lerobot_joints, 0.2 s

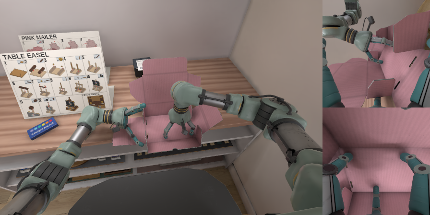R joints 62 31 -78 98 98 -108 38, 488 -141 797, 4 1 -100, 50 87 2, 119, tips 0 -68 147, 59 35 147, -57 33 146. L joints 37 16 -33 60 146 -97 -11, 507 -4 865, -16 -98 -9, -77 18 -61, 142, tips 0 110 127, 95 -55 129, -100 -52 127. Torso joints 372. Base. Head -8 49. Camera 101 -10 1404, 65 -9 -75, -14 -99 0
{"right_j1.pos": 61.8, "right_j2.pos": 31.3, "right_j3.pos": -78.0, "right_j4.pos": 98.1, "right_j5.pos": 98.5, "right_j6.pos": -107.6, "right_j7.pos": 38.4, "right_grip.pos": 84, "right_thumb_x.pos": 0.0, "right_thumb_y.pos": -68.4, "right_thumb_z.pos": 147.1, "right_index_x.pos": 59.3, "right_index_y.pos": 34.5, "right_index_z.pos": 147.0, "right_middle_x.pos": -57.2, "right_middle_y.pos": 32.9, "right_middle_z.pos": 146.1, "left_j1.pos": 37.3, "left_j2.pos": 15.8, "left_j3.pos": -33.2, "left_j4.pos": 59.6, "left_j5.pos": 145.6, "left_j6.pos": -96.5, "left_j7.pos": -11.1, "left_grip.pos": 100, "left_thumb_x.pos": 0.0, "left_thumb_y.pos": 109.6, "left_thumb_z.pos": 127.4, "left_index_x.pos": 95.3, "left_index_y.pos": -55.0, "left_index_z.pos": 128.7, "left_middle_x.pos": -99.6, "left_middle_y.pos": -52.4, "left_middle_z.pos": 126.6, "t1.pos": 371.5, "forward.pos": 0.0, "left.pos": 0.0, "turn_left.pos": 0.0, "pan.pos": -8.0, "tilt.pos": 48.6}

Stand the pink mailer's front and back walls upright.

{"right_j1.pos": 60.8, "right_j2.pos": 30.5, "right_j3.pos": -78.4, "right_j4.pos": 95.6, "right_j5.pos": 98.7, "right_j6.pos": -107.2, "right_j7.pos": 36.8, "right_grip.pos": 74, "right_thumb_x.pos": 0.0, "right_thumb_y.pos": -64.5, "right_thumb_z.pos": 148.0, "right_index_x.pos": 55.6, "right_index_y.pos": 36.5, "right_index_z.pos": 148.0, "right_middle_x.pos": -52.2, "right_middle_y.pos": 31.1, "right_middle_z.pos": 149.0, "left_j1.pos": 32.4, "left_j2.pos": 16.5, "left_j3.pos": -30.6, "left_j4.pos": 66.9, "left_j5.pos": 142.5, "left_j6.pos": -93.2, "left_j7.pos": -16.2, "left_grip.pos": 100, "left_thumb_x.pos": 0.0, "left_thumb_y.pos": 109.6, "left_thumb_z.pos": 127.4, "left_index_x.pos": 95.7, "left_index_y.pos": -55.4, "left_index_z.pos": 128.6, "left_middle_x.pos": -91.7, "left_middle_y.pos": -54.4, "left_middle_z.pos": 131.6, "t1.pos": 371.2, "forward.pos": -0.1, "left.pos": -0.1, "turn_left.pos": 0.0, "pan.pos": -7.9, "tilt.pos": 48.6}
